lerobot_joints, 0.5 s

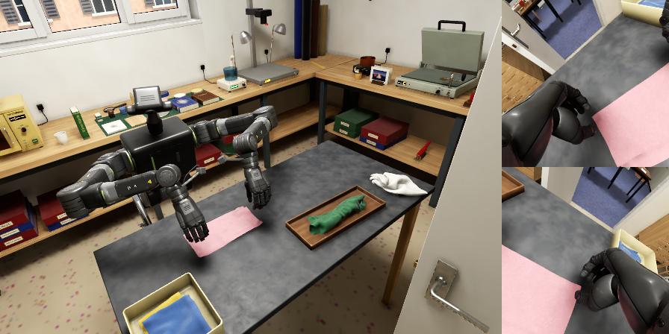R joints 115 31 -89 95 77 -81 71, 569 -89 103, -11 12 -99, 99 -5 -11, 26, tips 15 26 124, 21 67 125, 4 68 125, -12 68 122, -28 70 109. L joints 120 40 -96 96 85 -72 53, 570 133 105, -12 -6 -99, -99 13 11, 27, tips 15 -26 125, 21 -67 126, 4 -68 125, -13 -68 122, -27 -70 109. Torso joints 178. Base. Camera 1297 -340 823, -70 46 -54, 59 80 -8
{"right_j1.pos": 114.6, "right_j2.pos": 31.4, "right_j3.pos": -88.7, "right_j4.pos": 95.3, "right_j5.pos": 76.9, "right_j6.pos": -81.3, "right_j7.pos": 70.6, "right_grip.pos": 28, "right_thumb_x.pos": 14.8, "right_thumb_y.pos": 26.1, "right_thumb_z.pos": 124.2, "right_index_x.pos": 21.2, "right_index_y.pos": 67.5, "right_index_z.pos": 125.2, "right_middle_x.pos": 4.0, "right_middle_y.pos": 67.6, "right_middle_z.pos": 125.4, "right_ring_x.pos": -12.5, "right_ring_y.pos": 67.9, "right_ring_z.pos": 121.7, "right_little_x.pos": -27.6, "right_little_y.pos": 69.9, "right_little_z.pos": 109.3, "left_j1.pos": 119.7, "left_j2.pos": 40.2, "left_j3.pos": -96.0, "left_j4.pos": 96.5, "left_j5.pos": 84.8, "left_j6.pos": -72.0, "left_j7.pos": 52.7, "left_grip.pos": 28, "left_thumb_x.pos": 15.4, "left_thumb_y.pos": -26.0, "left_thumb_z.pos": 124.6, "left_index_x.pos": 20.8, "left_index_y.pos": -67.2, "left_index_z.pos": 125.6, "left_middle_x.pos": 3.9, "left_middle_y.pos": -67.8, "left_middle_z.pos": 124.9, "left_ring_x.pos": -12.6, "left_ring_y.pos": -68.2, "left_ring_z.pos": 121.8, "left_little_x.pos": -27.1, "left_little_y.pos": -70.1, "left_little_z.pos": 109.4, "t1.pos": 177.7, "forward.pos": 0.0, "left.pos": 0.0, "turn_left.pos": 0.0}

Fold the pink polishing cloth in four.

{"right_j1.pos": 114.5, "right_j2.pos": 32.3, "right_j3.pos": -88.6, "right_j4.pos": 95.9, "right_j5.pos": 77.0, "right_j6.pos": -81.1, "right_j7.pos": 70.4, "right_grip.pos": 28, "right_thumb_x.pos": 14.8, "right_thumb_y.pos": 26.2, "right_thumb_z.pos": 124.2, "right_index_x.pos": 21.4, "right_index_y.pos": 66.8, "right_index_z.pos": 125.7, "right_middle_x.pos": 4.0, "right_middle_y.pos": 67.6, "right_middle_z.pos": 125.4, "right_ring_x.pos": -12.5, "right_ring_y.pos": 67.4, "right_ring_z.pos": 121.7, "right_little_x.pos": -27.6, "right_little_y.pos": 69.9, "right_little_z.pos": 109.3, "left_j1.pos": 120.0, "left_j2.pos": 39.6, "left_j3.pos": -96.0, "left_j4.pos": 96.7, "left_j5.pos": 84.7, "left_j6.pos": -72.4, "left_j7.pos": 53.4, "left_grip.pos": 28, "left_thumb_x.pos": 15.5, "left_thumb_y.pos": -26.0, "left_thumb_z.pos": 124.5, "left_index_x.pos": 20.8, "left_index_y.pos": -67.1, "left_index_z.pos": 125.6, "left_middle_x.pos": 3.9, "left_middle_y.pos": -67.9, "left_middle_z.pos": 124.9, "left_ring_x.pos": -12.6, "left_ring_y.pos": -68.3, "left_ring_z.pos": 121.7, "left_little_x.pos": -27.0, "left_little_y.pos": -70.2, "left_little_z.pos": 109.4, "t1.pos": 177.7, "forward.pos": 7.4, "left.pos": 46.2, "turn_left.pos": 0.4}
